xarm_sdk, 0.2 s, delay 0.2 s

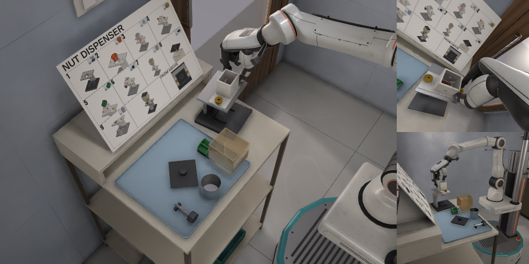R 636 47 162, 0 0 -100, 100 0 0, 7, tips 20 46 177, 24 85 179, 10 63 99, -14 59 88, -31 58 79. Camera 114 838 1138, 38 -45 -81, -76 -65 0
arm.set_servo_cartesian([636.1, 47.4, 161.6, -179.7, 0.1, 90.0])
arm.set_gripper_position(43)
arm.move_thumb(20.2, 46.2, 176.5)
arm.move_index(23.9, 85.4, 178.7)
arm.move_middle(9.6, 63.3, 99.0)
arm.move_ring(-13.8, 58.6, 88.0)
arm.move_little(-30.8, 58.2, 78.9)

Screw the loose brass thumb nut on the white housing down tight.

arm.set_servo_cartesian([635.6, 48.3, 162.2, -179.7, 0.1, 90.0])
arm.set_gripper_position(89)
arm.move_thumb(22.3, 40.7, 176.6)
arm.move_index(22.3, 90.0, 178.9)
arm.move_middle(9.6, 63.2, 98.5)
arm.move_ring(-13.8, 58.6, 87.4)
arm.move_little(-30.5, 58.2, 78.9)
